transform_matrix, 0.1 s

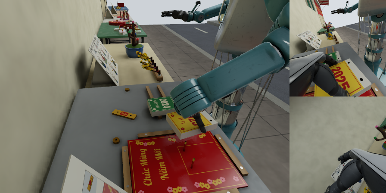R 464 -94 340, 7 100 3, 100 -7 1, 96, tips 15 -12 123, 21 106 124, 4 106 125. L 78 501 101, -28 -38 -88, -80 60 0, 96, tips 15 14 123, 21 -97 125, 4 -97 125. Base. Camera -23 948 459, 46 -71 -54, -84 -55 0
right matrix: -0.013 0.998 0.065 0.464 -0.031 -0.066 0.997 -0.094 0.999 0.011 0.031 0.340; gripper: 0.096; thumb: 0.015 -0.012 0.123; index: 0.021 0.106 0.124; middle: 0.004 0.106 0.125
left matrix: -0.530 -0.801 -0.280 0.078 -0.706 0.599 -0.378 0.501 0.470 -0.003 -0.882 0.101; gripper: 0.096; thumb: 0.015 0.014 0.123; index: 0.021 -0.097 0.125; middle: 0.004 -0.097 0.125
base: 0.000 0.000 0.000

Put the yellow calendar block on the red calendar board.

right matrix: -0.013 0.998 0.065 0.464 -0.031 -0.066 0.997 -0.094 0.999 0.011 0.032 0.340
left matrix: -0.336 -0.925 -0.176 0.070 -0.816 0.379 -0.436 0.506 0.470 -0.003 -0.882 0.101; gripper: 0.080; thumb: 0.017 -0.029 0.126; index: 0.020 -0.068 0.124; middle: 0.004 -0.081 0.124
